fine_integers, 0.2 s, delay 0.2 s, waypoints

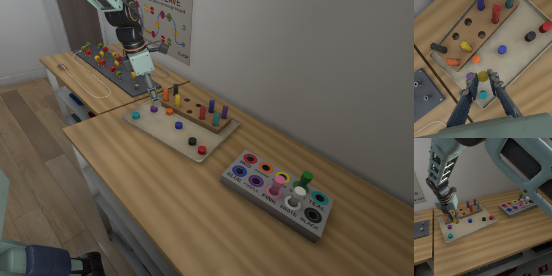R 475 428 91, 26 -1 -97, -6 -100 0, 27. Base. Camera 287 -248 517, 41 64 -65, 89 -45 10
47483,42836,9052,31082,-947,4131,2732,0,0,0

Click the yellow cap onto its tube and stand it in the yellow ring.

55103,44551,13052,30998,-1393,4196,0,-4,63,-1
